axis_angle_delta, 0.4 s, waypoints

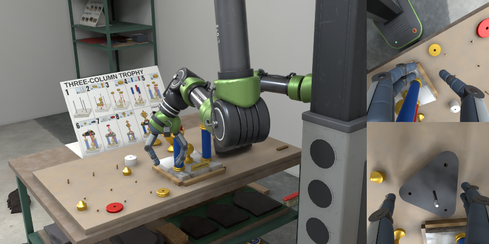R 490 -136 64, 0 0 -100, -100 2 0, 126, tips 0 -75 146, 12 74 147, -12 74 147. L 364 200 113, 0 -1 -100, 56 83 -1, 45, tips 0 31 145, 12 -30 146, -12 -30 146. Base. Camera -659 840 638, 78 -54 -32, -58 -82 -4

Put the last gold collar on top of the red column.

right position: 0.0 0.0 0.0; index: 0.0 0.0 0.0; middle: 0.0 0.0 0.0
left position: -1.7 3.4 -7.0; rotation: 0.03 -0.01 1.00 13.5; gripper: 4.5; thumb: 0.0 -0.1 0.0; index: 0.0 0.0 0.0; middle: 0.0 0.0 0.0
base: 0.0 0.0 0.0
